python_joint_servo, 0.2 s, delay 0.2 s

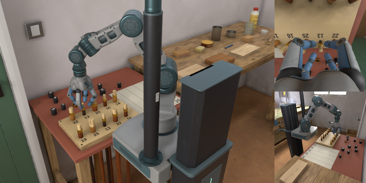R joints 50 -95 25 102 1 51 1, 453 155 101, 3 2 -100, 72 69 4, 45, tips 0 -31 157, 30 0 157, 0 33 158, -31 0 157. Torso joints 573. Base. Camera -580 645 827, 66 -54 -51, -64 -77 -2
arm.servo_j([0.873, -1.656, 0.435, 1.788, 0.009, 0.881, 0.011])
arm.gripper.move(0.045)
arm.move_thumb(0.000, -0.031, 0.157)
arm.move_index(0.030, 0.000, 0.157)
arm.move_middle(0.000, 0.033, 0.158)
arm.move_ring(-0.031, 0.000, 0.157)
torso.move(0.573)
base.move(0.000, 0.000, 0.000)

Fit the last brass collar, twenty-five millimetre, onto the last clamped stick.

arm.servo_j([0.831, -1.499, 0.514, 1.559, 0.003, 1.043, -0.099])
arm.gripper.move(0.048)
arm.move_thumb(0.000, -0.033, 0.158)
arm.move_index(0.033, 0.000, 0.157)
arm.move_middle(0.000, 0.034, 0.158)
arm.move_ring(-0.033, 0.000, 0.157)
